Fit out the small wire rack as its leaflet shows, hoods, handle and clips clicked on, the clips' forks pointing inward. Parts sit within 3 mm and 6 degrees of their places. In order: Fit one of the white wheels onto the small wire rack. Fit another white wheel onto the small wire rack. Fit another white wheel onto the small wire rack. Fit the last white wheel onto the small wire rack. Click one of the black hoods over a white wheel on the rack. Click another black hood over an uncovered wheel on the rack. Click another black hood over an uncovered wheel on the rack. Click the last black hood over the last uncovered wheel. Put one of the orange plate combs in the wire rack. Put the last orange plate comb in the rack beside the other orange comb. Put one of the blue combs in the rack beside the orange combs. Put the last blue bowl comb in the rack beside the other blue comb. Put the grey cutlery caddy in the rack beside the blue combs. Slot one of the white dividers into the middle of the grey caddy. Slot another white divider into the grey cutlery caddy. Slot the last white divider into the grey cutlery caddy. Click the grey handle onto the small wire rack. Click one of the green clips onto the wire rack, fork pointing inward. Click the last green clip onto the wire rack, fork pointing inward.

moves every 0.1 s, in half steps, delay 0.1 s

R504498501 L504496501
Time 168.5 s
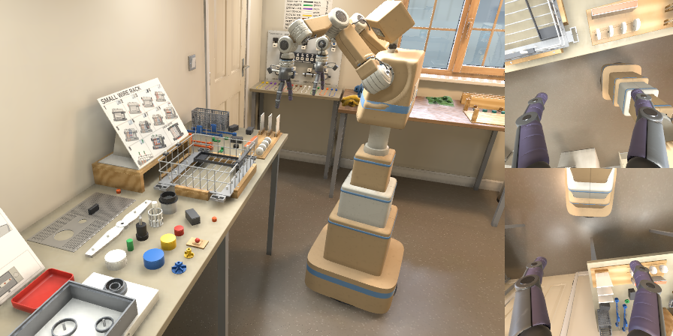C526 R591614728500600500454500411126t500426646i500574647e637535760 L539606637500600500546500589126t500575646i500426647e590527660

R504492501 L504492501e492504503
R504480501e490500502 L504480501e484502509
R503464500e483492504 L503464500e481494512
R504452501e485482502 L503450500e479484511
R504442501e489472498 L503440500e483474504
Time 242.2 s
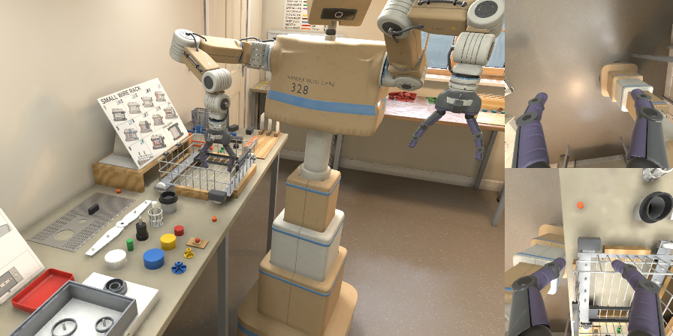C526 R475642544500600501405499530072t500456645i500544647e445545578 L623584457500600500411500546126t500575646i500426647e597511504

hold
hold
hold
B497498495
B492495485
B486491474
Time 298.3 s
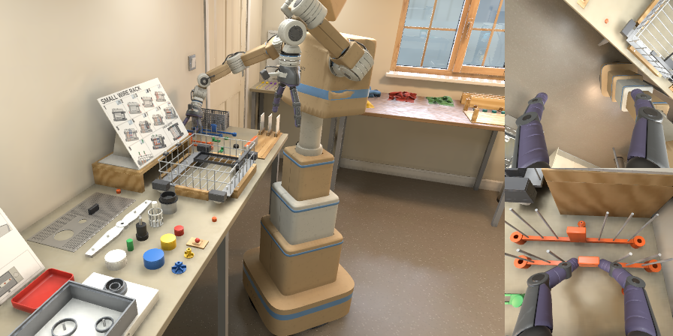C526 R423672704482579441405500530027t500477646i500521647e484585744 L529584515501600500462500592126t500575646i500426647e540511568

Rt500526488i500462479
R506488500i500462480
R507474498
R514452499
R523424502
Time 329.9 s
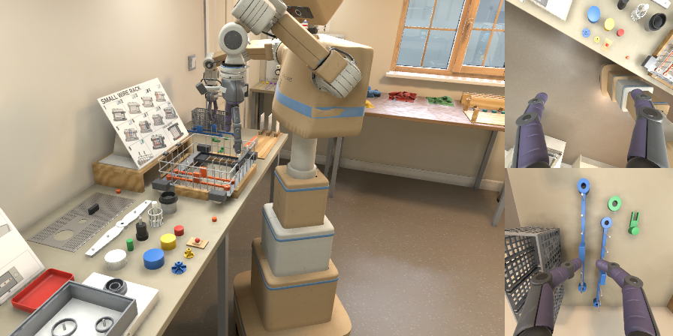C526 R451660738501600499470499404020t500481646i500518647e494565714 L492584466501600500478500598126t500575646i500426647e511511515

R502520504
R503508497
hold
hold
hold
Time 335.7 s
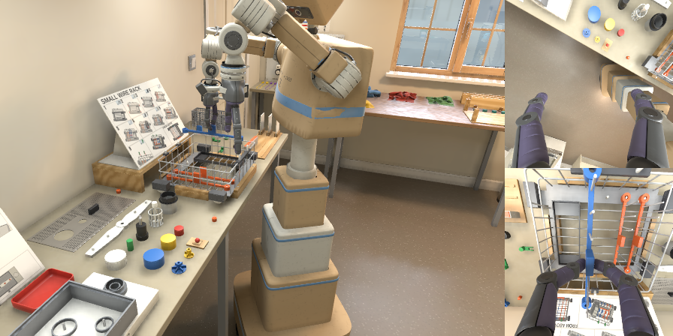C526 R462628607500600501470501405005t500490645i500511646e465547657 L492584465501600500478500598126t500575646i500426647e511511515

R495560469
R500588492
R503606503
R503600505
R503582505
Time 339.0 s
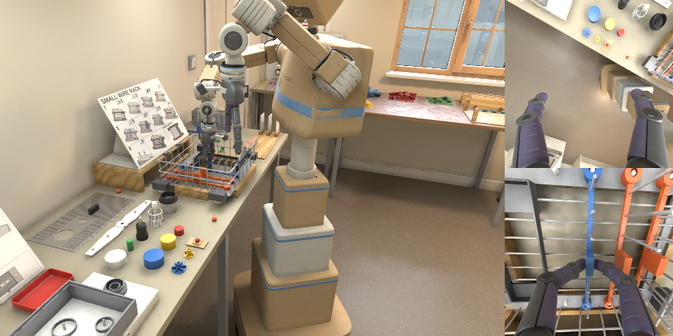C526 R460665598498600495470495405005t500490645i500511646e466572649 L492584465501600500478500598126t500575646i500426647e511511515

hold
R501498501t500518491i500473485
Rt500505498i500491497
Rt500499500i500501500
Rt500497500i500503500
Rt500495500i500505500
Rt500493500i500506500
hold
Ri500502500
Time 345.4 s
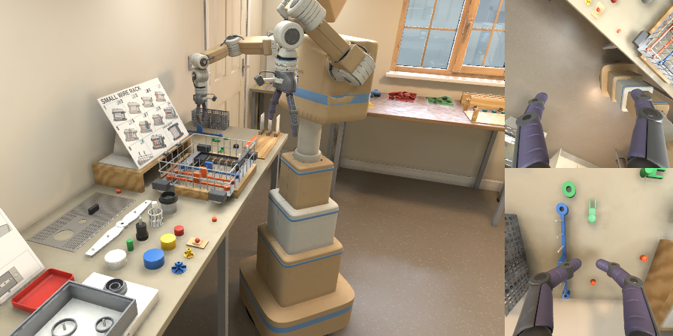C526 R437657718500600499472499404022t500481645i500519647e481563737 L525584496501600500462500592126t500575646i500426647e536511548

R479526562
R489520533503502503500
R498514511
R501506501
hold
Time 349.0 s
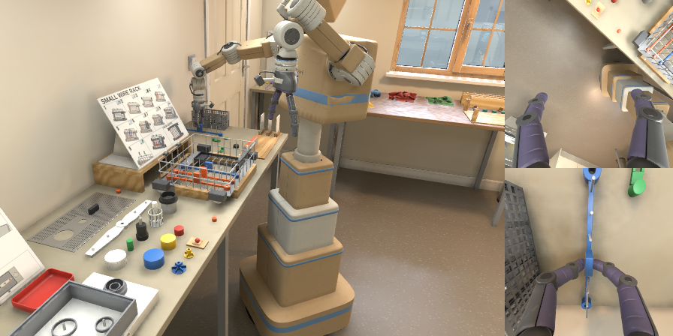C526 R433670733500600500470501405005t500489645i500510646e479570733 L525584496501600500462500592126t500575646i500426647e536511548

R540438434
R549448418
R552458407
R551462401
R550464400
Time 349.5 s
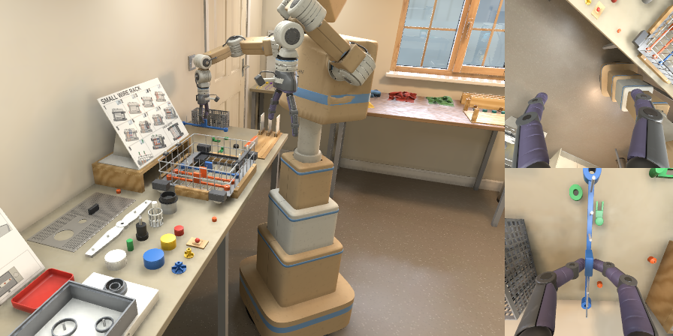C526 R442657716499600501470501405005t500489645i500510646e484564740 L525584496501600500462500592126t500575646i500426647e536511548

R547464400
R543464399
R542464396
R540464396
R535464395
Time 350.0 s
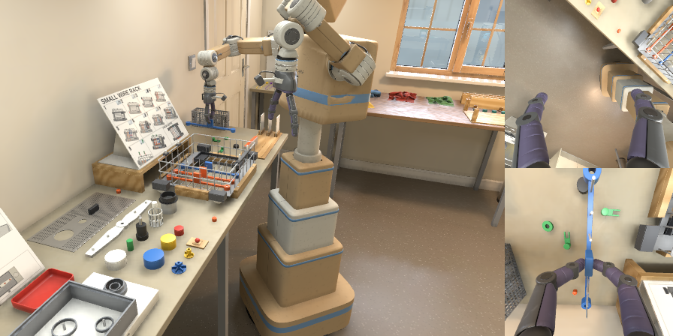C526 R453648690499600501470500405005t500489645i500510646e478563733 L525584496501600500462500592126t500575646i500426647e536511548

R534464393
R531466396
R527466398
R524464395
R520464397
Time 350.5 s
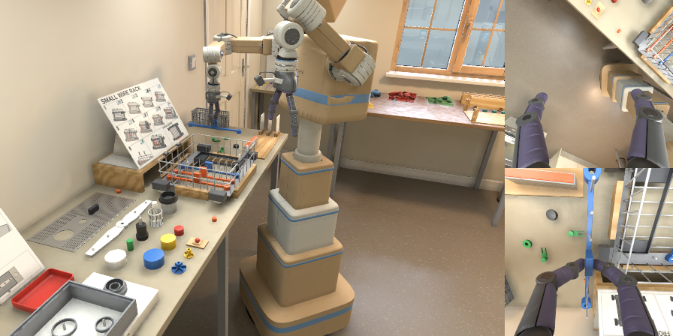C526 R460640663500600501470500405005t500489645i500511646e467558712 L525584496501600500462500592126t500575646i500426647e536511549

R517464397
R516464396499498499500
R511464395
R510466393
R507466393
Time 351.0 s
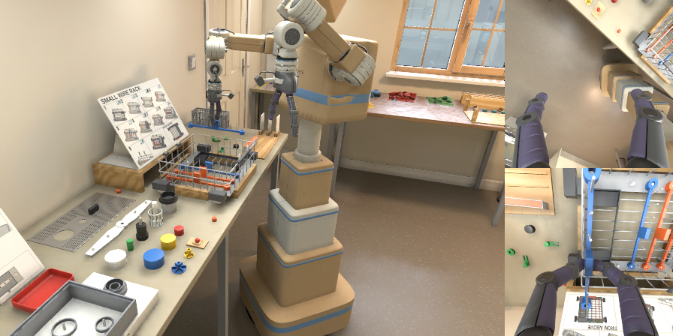C526 R464631636501600501470501404005t500489645i500511646e465551686 L525584496501600500462500592126t500575646i500426647e536511549

R505480402
R501500409
R499536438
R500570467
R500594492
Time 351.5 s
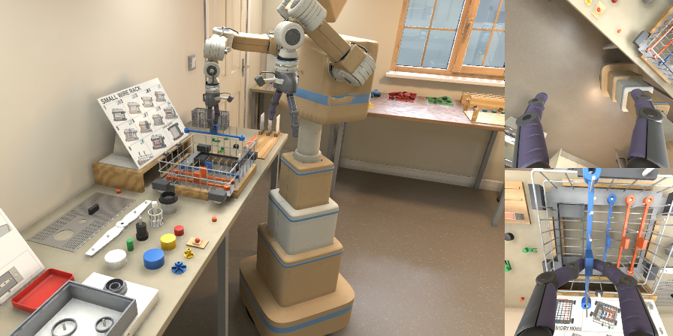C526 R464630611501600501470501404005t500489645i500511646e471549661 L525584495501600500462500592126t500575646i500426647e536511549

R500606503
R503596505
R503580505
R503554505
R500530506
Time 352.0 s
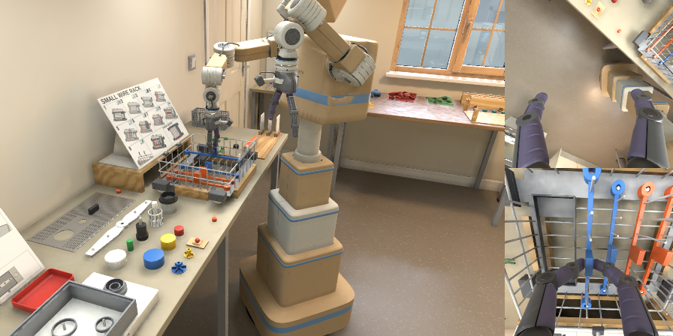C526 R464654609501600501471501404005t500489645i500511646e474564657 L525584496501600500462500592126t500575646i500426647e536511549

R500514506
R502506504
hold
hold
hold
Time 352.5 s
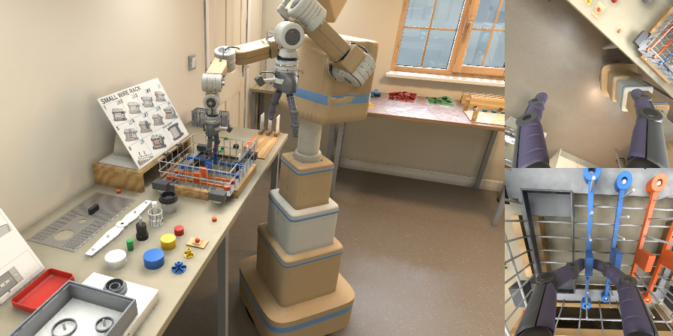C526 R464659609500600500471500404005t500489645i500511646e474567656 L525584496501600500462500592126t500575646i500426647e536511549

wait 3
R502498504497500500500
R500498506496500502500
R500498506495500503500
R502498504495500503500
R502500504
R501502501
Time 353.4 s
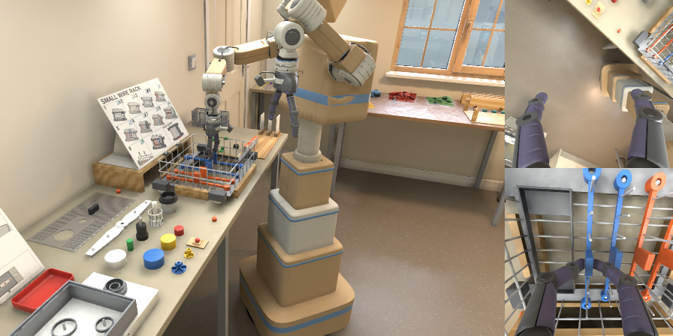C526 R464660609499600497471497404005t500489645i500511646e473568660 L525584496501600500462500592126t500575646i500426647e536511549

R501504501499500499500
R503506503
R502508504
R502510504
R503510503
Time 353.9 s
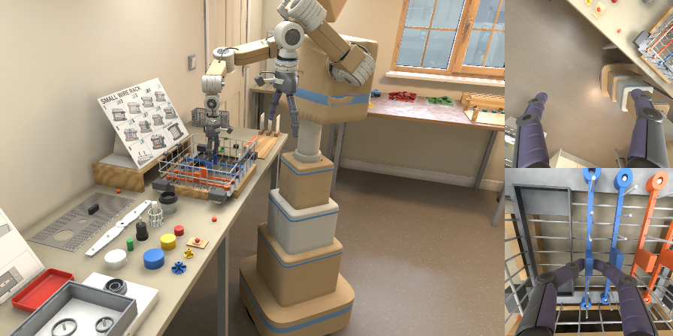C526 R464662609499600496471496404005t500489645i500511646e473569660 L525584496501600500462500592126t500575646i500426647e536511549

R503508503
R503508503
R502506504
R502502504
hold
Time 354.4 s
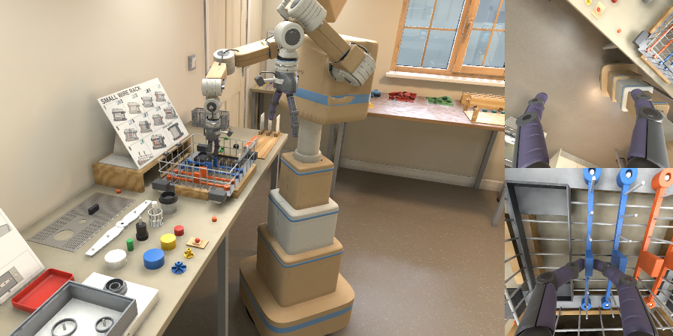C526 R464665609499600496471496404005t500489645i500511646e474571659 L525584496501600500462500592126t500575646i500426647e536511549

hold
Rt500517492i500475487
Rt500504499i500493498
Rt500498500i500501500
Rt500496500i500503500
Rt500494499i500506499
Rt500494500i500507499
Rt500497501
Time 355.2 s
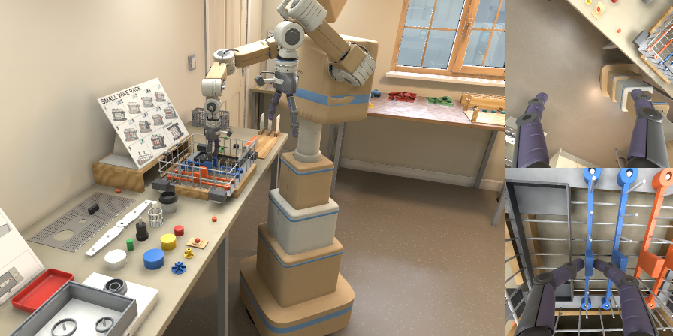C526 R464665609499600496471496404013t500484645i500514647e474571659 L525584496501600500462500592126t500575646i500426647e536511549

Rt500499501i500503501
R503496503
R503486503
R500474503i500499500
R500458503
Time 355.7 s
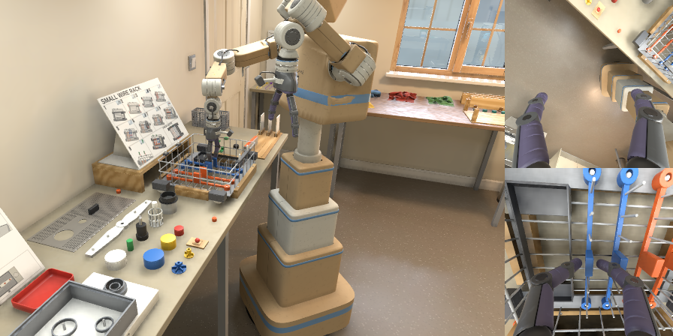C526 R464664609499600496471496404021t500481646i500519647e473570660 L525584496501600500462500592126t500575646i500426647e536511549

R502448504
R503456503
R503472503
R503486503
hold
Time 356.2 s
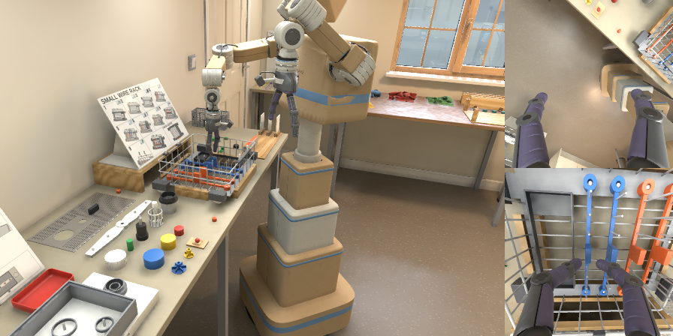C526 R464654609499600496471496404021t500481646i500519647e472565661 L525584496501600500462500592126t500575646i500426647e536511549

hold
R502496504t500498500i500502500
R502486504t500486500i500514500
R500472506t500474500i500525500
R498458523t500472500i500529500
R496446550
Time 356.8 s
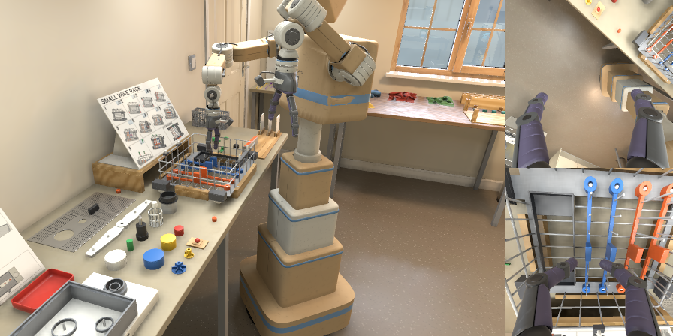C526 R464652610499600496471496404043t500469647i500529647e471563662 L525584496501600500462500592126t500575646i500426647e536511549

R492454581
R489470603501500499500
R486486614
R485494618
R488500615503500500500
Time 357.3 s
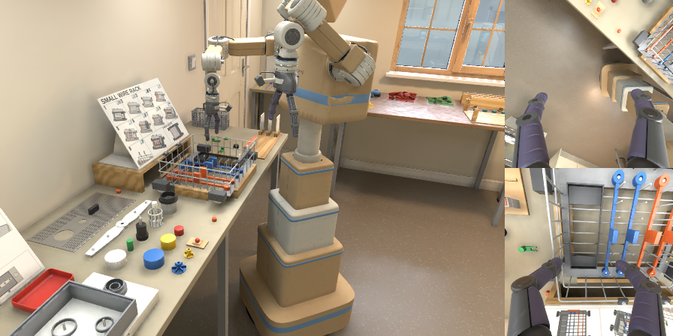C526 R461643630499600496471496405083t500450646i500550647e465559683 L525584496501600500462500592126t500575646i500426647e536511549

R488500618
R488500615
R488502615
R487502617
R488500613
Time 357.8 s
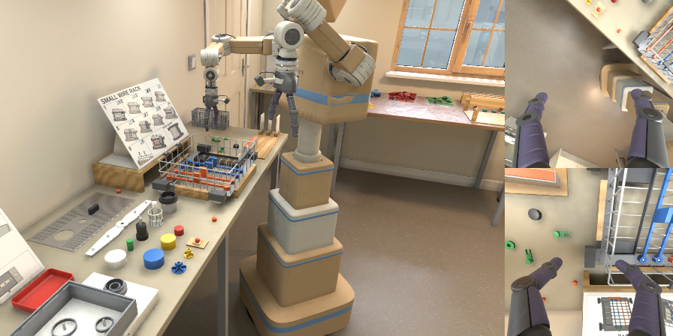C526 R457643660499600497471496404083t500450646i500550647e467559712 L525584496501600500462500592126t500575646i500426647e536511548

R488500615504502498500
R488500613
R486500614
R486500614
R486500614
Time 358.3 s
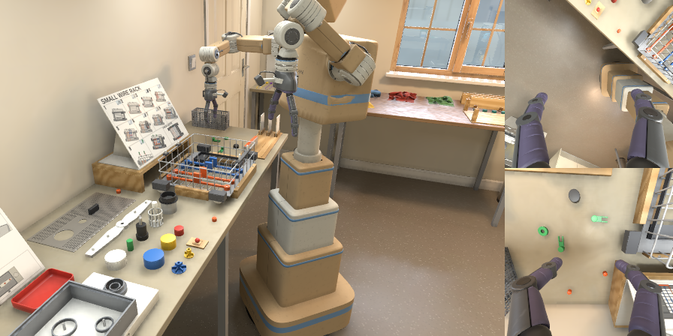C526 R453644690500600498470498405083t500450646i500550647e478559735 L525584496501600500462500592126t500575646i500426647e536511548

R488500610
R488500613
R488500613
R488500613504500501500
R486498614
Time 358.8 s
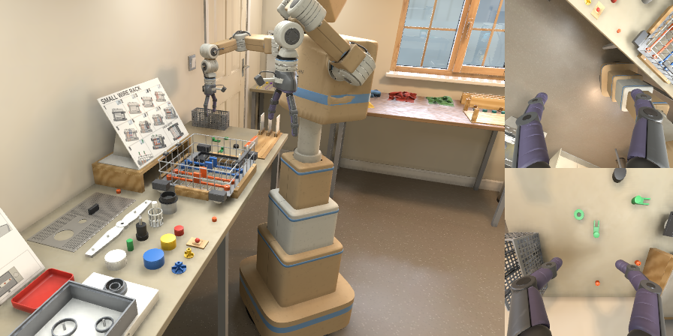C526 R449645720500600498470498405083t500450646i500550647e491558748 L525584496501600500462500592126t500575646i500426647e536511548

R488498613
R486500611
R486504611
R486510611
R489518593
